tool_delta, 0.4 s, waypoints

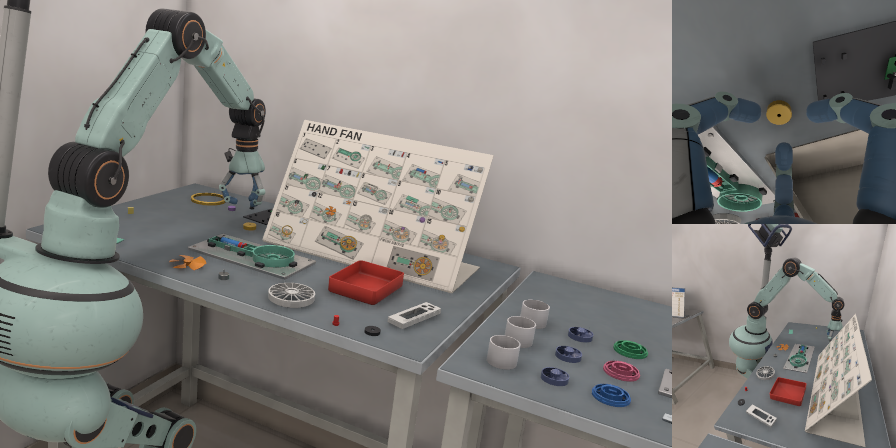R -191 585 1938, 5 100 -2, 98 -4 18, 47, tips 0 -31 132, 27 15 133, -27 16 132. Base. Camera 646, 3 30 95, 100 -9 0

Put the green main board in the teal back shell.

R579599516505503476501t500500500i500500500m500499500 B500500500
